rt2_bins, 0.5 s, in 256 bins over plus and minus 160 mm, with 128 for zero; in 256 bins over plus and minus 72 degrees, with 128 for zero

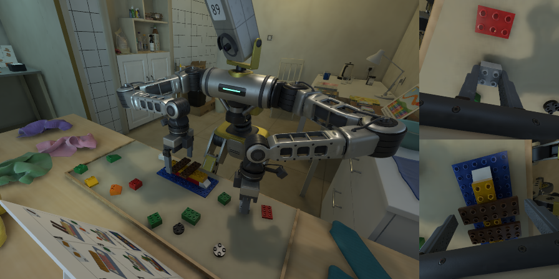R 354 -71 73, 0 0 -100, -100 0 0, 110. L 377 202 33, 0 0 -100, 95 32 0, 30. Base. Camera 802 303 493, -76 -43 -49, -51 86 5

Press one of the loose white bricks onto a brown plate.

0 115 76 139 128 128 133 149 123 77 159 128 128 119 254 128 128 128
